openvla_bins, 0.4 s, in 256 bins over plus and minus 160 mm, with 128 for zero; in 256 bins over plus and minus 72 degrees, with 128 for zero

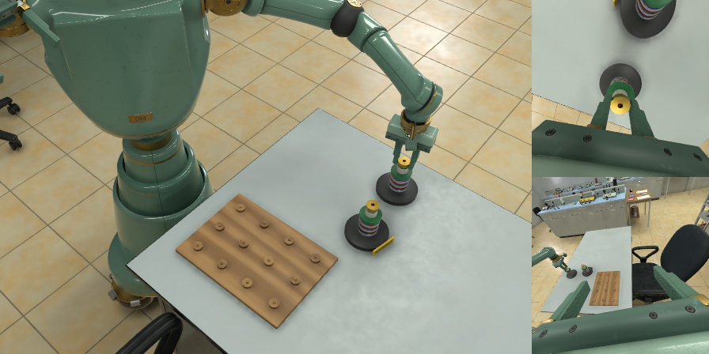R -393 -197 884, 74 67 5, -51 62 -60, 110. L 350 -40 1368, 0 68 73, -87 -36 34, 31. Base. Camera 1106, 0 -67 -74

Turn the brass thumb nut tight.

128 128 128 128 128 128 255 128 129 129 128 132 133 0 128 128 128
